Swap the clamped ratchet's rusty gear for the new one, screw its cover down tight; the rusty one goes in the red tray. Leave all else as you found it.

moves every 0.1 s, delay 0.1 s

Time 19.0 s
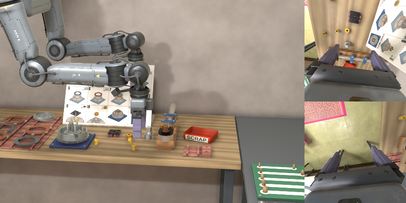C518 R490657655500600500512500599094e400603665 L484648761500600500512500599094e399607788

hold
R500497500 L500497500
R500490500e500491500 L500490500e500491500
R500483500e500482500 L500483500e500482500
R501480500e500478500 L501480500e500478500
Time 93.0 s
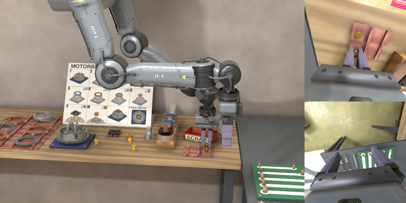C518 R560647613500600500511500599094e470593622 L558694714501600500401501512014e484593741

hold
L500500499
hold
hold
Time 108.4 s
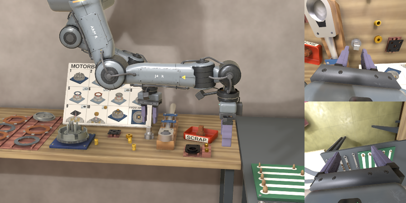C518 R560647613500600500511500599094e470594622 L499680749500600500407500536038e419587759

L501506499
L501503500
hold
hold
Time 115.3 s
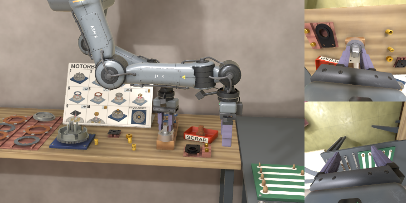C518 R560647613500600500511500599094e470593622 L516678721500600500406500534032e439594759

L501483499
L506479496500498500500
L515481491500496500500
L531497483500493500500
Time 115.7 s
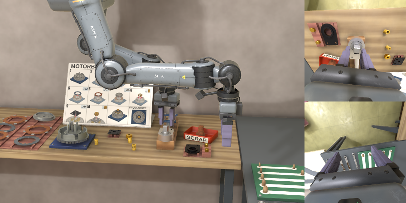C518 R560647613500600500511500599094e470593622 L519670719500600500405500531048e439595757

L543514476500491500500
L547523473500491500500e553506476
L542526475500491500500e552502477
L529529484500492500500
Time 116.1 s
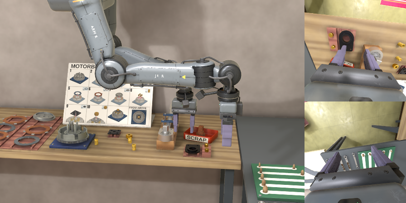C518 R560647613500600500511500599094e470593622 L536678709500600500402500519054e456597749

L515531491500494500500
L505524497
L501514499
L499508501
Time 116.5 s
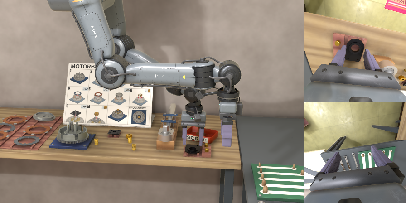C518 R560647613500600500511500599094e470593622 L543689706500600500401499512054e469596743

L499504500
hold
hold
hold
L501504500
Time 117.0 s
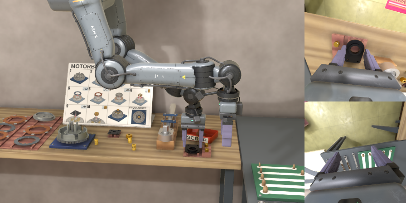C518 R560647613500600500511500599094e470593622 L543691706500600500401500512054e470596742

L501507500
L501507499
L500507500
L500504500
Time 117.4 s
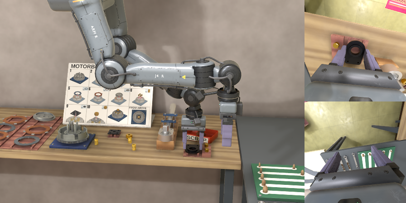C518 R560647613500600500511500599094e470593622 L543693706500600500401500512054e471596741

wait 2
L500500499500500500460
L500500500500500500460
L500500500500500500460
hold
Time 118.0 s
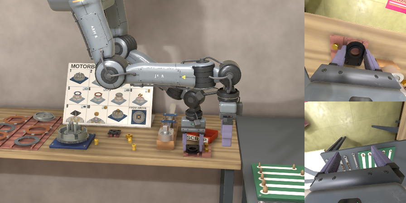C518 R560647613500600500511500599094e470593622 L543694706500600500401500512054e472596741

L500500500500500500460
L500500500500500500490
L500500500500500500490
L500500500500500500490
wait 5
L500491500
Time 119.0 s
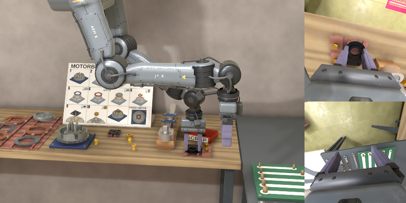C518 R560647613500600500511500599094e470593622 L543694706500600500401500512041e472596741

L500482500
L499473501
L497465502
L488459507500500500500
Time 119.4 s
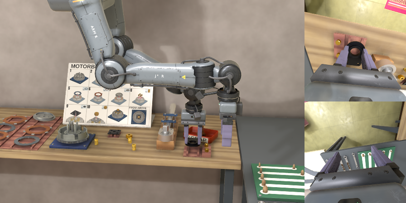C518 R560647613500600500511500599094e470593622 L542682706500600500401500512041e466597744

L477458513
L463468521
L454480526
L454493526
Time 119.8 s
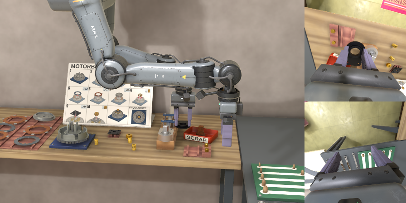C518 R560647613500600500511500599094e470593622 L527668714500600500401500512041e447596753

L461501523
L477508513
L492513504
L500512501
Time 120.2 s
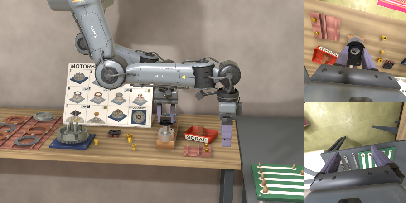C518 R560647613500600500511500599094e470593622 L516671720500600500401500512041e436594757

L500509500
L500506500
L501503500e503501504
Le502500504
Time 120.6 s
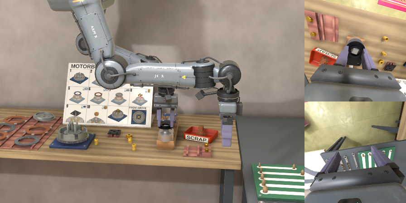C518 R560647613500600500511500599094e470593622 L516674720500600500401500512041e437594757

hold
hold
hold
L500504500
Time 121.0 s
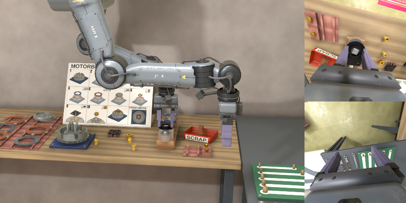C518 R560647613500600500511500599094e470593622 L516674720500600500401500512041e437594757

L500508500
L500509500
L500509500
L500509500
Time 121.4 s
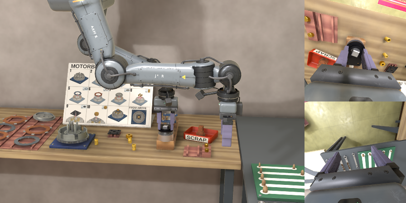C518 R560647613500600500511500599094e470593622 L516678720500600500401500512041e438594757

L500509500
L500505500
hold
hold
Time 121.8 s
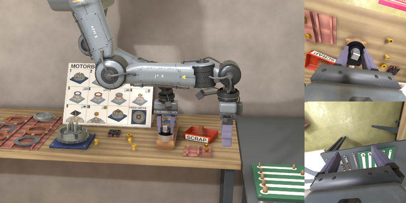C518 R560647613500600500511500599094e470593622 L516681720500600500401500512041e439594757

L500501500500500500510
L500501500500500500509
hold
hold
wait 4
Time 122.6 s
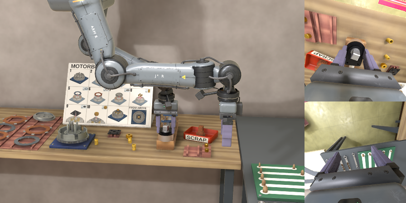C518 R560647613500600500511500599094e470593622 L516681720500600500401500512050e439595757

L500491500
L501481500
L507475499
L516476498
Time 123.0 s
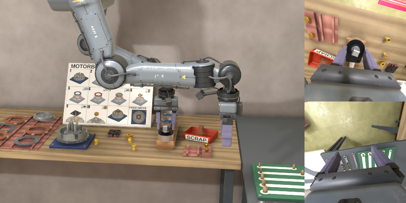C518 R560647613500600500511500599094e470593622 L516675720500600500401500512050e438594757

L534490494
L550507491
L558515489
L558518490
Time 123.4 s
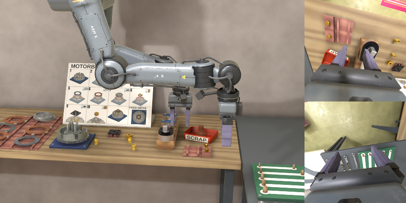C518 R560647613500600500511500599094e470593622 L534673717500600500401500512050e449597751

L554522491
L547527493
L529529495e542492491
L512529498
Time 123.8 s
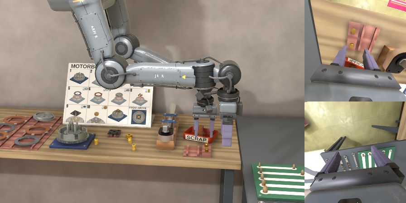C518 R561647612500600500511500599094e470593622 L557686714499600500401499512050e479595742

L502524501
L500516500
L499508500
hold
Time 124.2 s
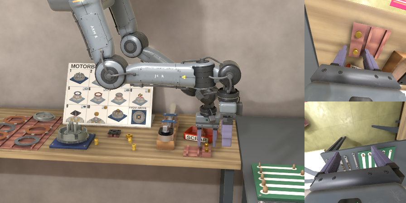C518 R560647613500600500511500599094e470593622 L558693714500600500401500512050e484593740

L499501500
hold
hold
L500500500500500500460
L500500500500500500460
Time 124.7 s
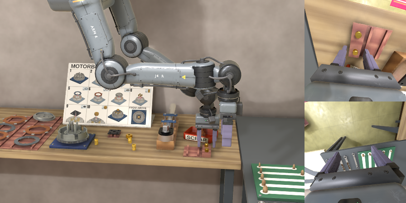C518 R560647613500600500511500599094e470593622 L558694714500600500401500512050e484593740

L500500500500500500460
hold
hold
L500500500500500500461
hold
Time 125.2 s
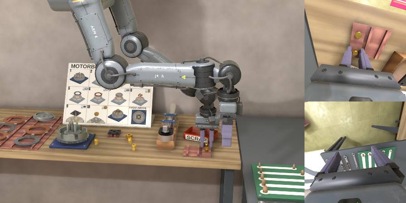C518 R560647613500600500511500599094e470593622 L558694714500600500401500512015e484593740

hold
hold
hold
L500494500
L500487500500498500500
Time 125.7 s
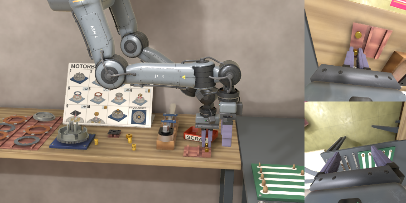C518 R560647613500600500511500599094e470593622 L558693714500600500401500512014e483593741

L498480501500491500500
L496475502500482500500
L485470506500470500500
L473467512500461500500
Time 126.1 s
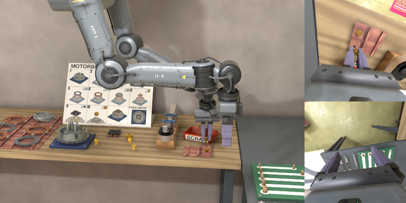C518 R560647613500600500511500599094e470593622 L557685714500600500400500498014e477595741

L459476518501456501500
L451486522501454501500
L448492523501453500500
L448494524501453500500e449495508
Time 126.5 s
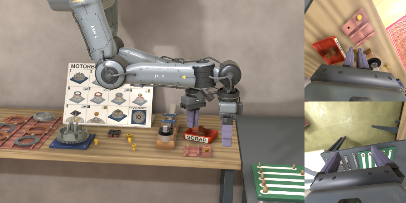C518 R560647613500600500511500599094e470593622 L537674723500600500428500431014e450597743

L450494523500454501500e452492505
L453495522500457501500e457490498
L467502514501467500500e471491488
L481510507501478500500e486494482
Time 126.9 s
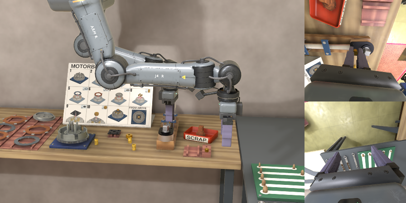C518 R560647613500600500511500599094e470593622 L516671732500600499487499401014e431593741

L493513503501489500500
L498511501
L501506500500500500500
hold
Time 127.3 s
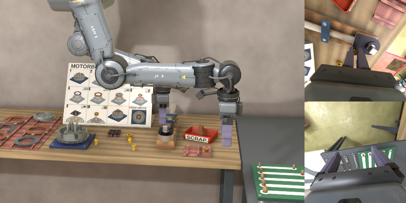C518 R560647613500600500511500599094e470593622 L513676733500600500502500400014e431592735

hold
hold
L500502500
L499505500
L499505500
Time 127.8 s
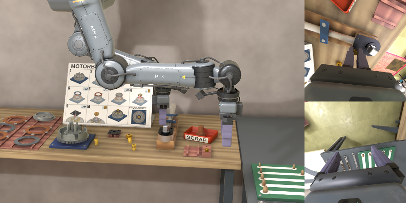C518 R560647613500600500511500599094e470593622 L513677733500600500502500400014e431592734

L500504500e500500502
L500504500e500500503
L500504501
L500503500
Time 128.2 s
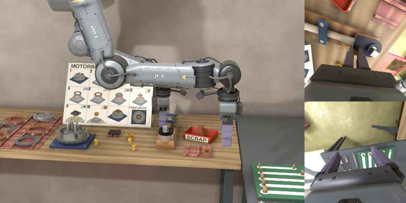C518 R560647613500600500511500599094e470593622 L513679733500600500502500400014e431592735

L500501500
hold
hold
L500501500500523500500
L500501500500547500500
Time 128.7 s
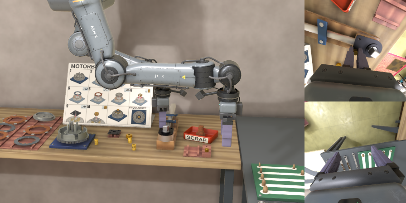C518 R560647613500600500511500599094e470593622 L513679733500600500497500400014e431592737

L500501500500554500500e497502531
L500501500500554500500
L500501500500555500500
L500501500500555500500
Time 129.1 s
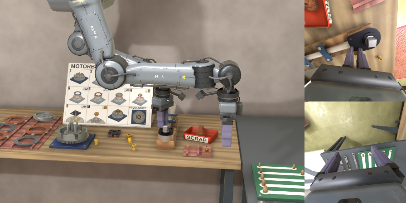C518 R560647613500600500511500599094e470594622 L513679733500600500433500426014e430592746

L500501500500555500500e506500526
L500501500500555500500
L500501500500555500500
L500501500500555500500
